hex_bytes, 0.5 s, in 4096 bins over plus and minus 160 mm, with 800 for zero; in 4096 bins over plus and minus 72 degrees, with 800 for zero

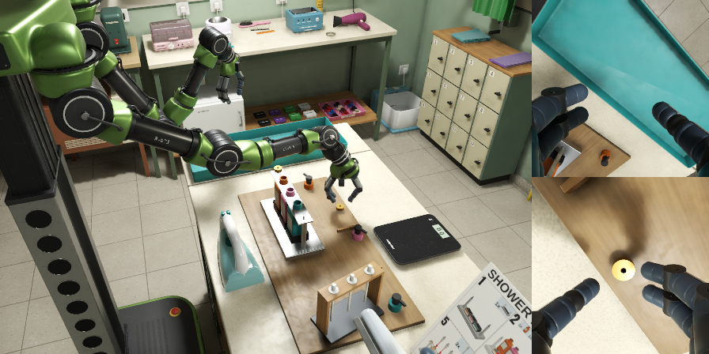R 220 939 1153, 0 100 0, -99 0 17, 37, tips 0 -28 145, 12 27 147, -12 27 147. L -145 728 1498, 0 100 0, 58 0 81, 58, tips 0 38 146, 12 -37 147, -12 -37 147. Base. Camera 1006, -2 59 81, 100 3 0

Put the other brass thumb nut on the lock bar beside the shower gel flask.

806803859800800800B3F80080080080080080080080080080280686480080080089E800800800800800800800800800800800800
